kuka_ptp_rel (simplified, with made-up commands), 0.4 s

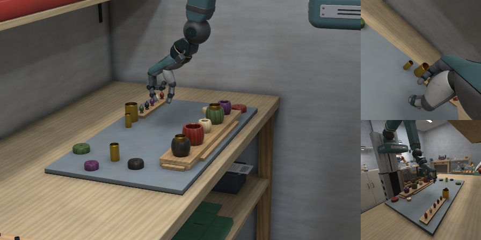R joints 8 69 101 -26 0, 602 -57 107, -1 0 -100, 99 -13 -1, 17, tips 15 24 124, 15 69 125, 6 43 74. Torso joints 844. Base. Camera -90 1494 623, 36 -88 -33, -93 -37 -2

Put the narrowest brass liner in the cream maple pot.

PTP_REL {A1 -2.58, A2 7.98, A3 -19.24, A4 11.60, A5 0.03}
GRIP(18.5)
